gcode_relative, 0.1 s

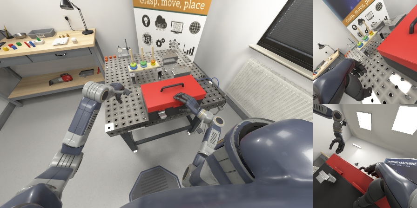R 453 -277 150, 73 45 -51, 43 27 86, 92, tips 15 -7 124, 21 100 126, 4 99 126, -13 101 122, -28 99 105. L 562 53 207, 13 -4 -99, -94 30 -14, 44, tips 15 -17 124, 21 -76 125, 4 -76 125, -13 -77 121, -28 -79 109. Camera 105 -23 678, 58 -18 -79, -30 -96 0

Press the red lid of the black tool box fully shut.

T1 G91 G1 X-14.0 Y-1.7 Z16.4 A-0.4 B0.8 C0.1 S95.6
T1 M100 (ring) 0.0 -1.0 0.3
T2 G91 G1 X0.0 Y0.0 Z0.0 A0.0 B0.0 C0.0 S44.0
